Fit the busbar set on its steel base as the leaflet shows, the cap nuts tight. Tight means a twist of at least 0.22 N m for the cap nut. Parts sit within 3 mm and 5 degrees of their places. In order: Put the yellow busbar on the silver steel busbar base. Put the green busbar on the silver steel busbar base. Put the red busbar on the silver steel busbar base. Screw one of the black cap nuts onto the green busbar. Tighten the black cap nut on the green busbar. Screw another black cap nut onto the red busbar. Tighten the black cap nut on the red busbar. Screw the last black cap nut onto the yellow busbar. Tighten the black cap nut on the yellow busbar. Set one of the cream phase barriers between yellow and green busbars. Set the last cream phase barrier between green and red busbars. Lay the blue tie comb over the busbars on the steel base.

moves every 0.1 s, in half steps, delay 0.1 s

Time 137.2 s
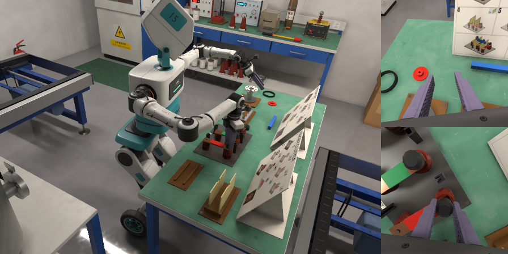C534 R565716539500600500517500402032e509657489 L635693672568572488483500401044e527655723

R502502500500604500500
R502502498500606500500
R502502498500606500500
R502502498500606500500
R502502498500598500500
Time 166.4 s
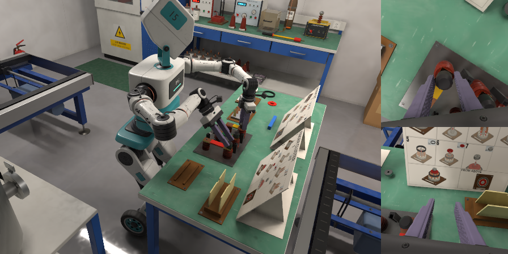C534 R560693516561572466450500413043e486645472 L590715585500600500530500405042e569654657

L500500500500392500500
L500500500500418500500
L500500500500460500500
hold
hold
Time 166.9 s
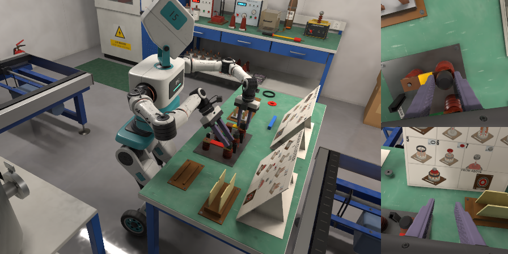C534 R560693516561572466450500413043e486645472 L590715585500600500583500445042e569654657

L500500500500502500460
hold
L500500500500500500500
hold
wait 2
L500500500500524500500
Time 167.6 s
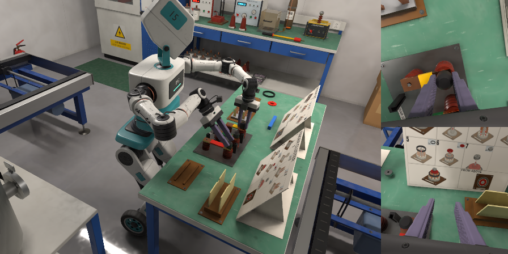C534 R560693516561572466450500413043e486645472 L590715585500600500583500445033e569654657

L500500500500566500500
L500500500500596500500
L500500500500606500500
L500500500500608500500
L500500500500608500500
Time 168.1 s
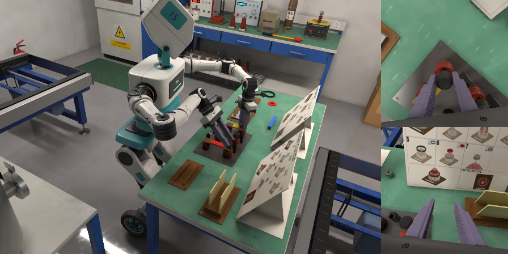C534 R560693516561572466450500413043e486645472 L590715585500600500515500401033e569654657

L500500500500606500500
L500500498500606500500
L500500498502608500500
L500500498502608500500
L500500498502608500500
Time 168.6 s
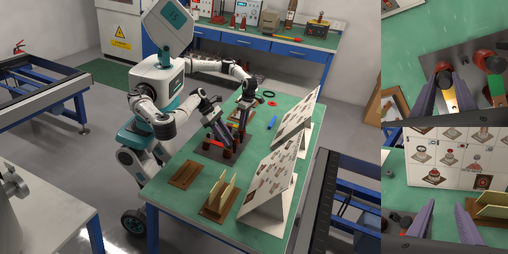C534 R560693516561572466450500413043e486645472 L590715585500600500425500434033e569654657

L500500498500606500500
L500500498500606500500
L498500498502608500500
L498500498502608500500
L498500498500608500500
